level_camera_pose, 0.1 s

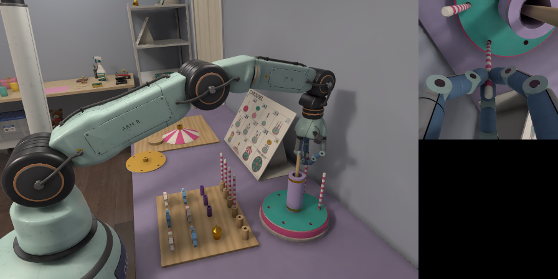R 290 439 750, -1 100 -1, -80 0 60, 2, tips 0 -9 146, 8 5 146, -7 4 146. Base. Camera 616, -2 42 91, 100 5 0
R572610438499600499420500560002t500500500i500500500m500500500 B500500500

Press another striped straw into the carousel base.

R572611438499600499420500560012t500517489i478489484m522488483
